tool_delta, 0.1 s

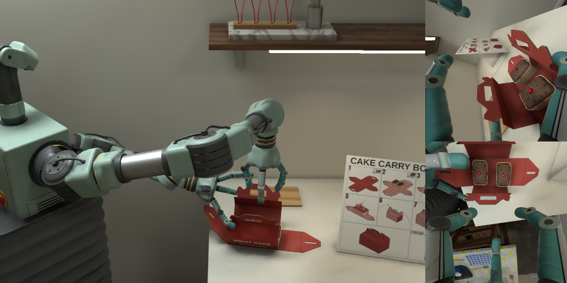R 140 853 1274, 1 100 0, 76 -1 -65, 76, tips 0 -46 146, 40 23 147, -39 23 147. L 92 953 1382, 96 23 -17, -27 49 -83, 142, tips 0 100 134, 75 -43 144, -76 -44 143. Base. Camera 1102, 0 48 88, 100 0 0

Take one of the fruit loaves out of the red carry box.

Ri500500500m500500500 L498501497500499500493t500480510i479512506m521512506 B500500500
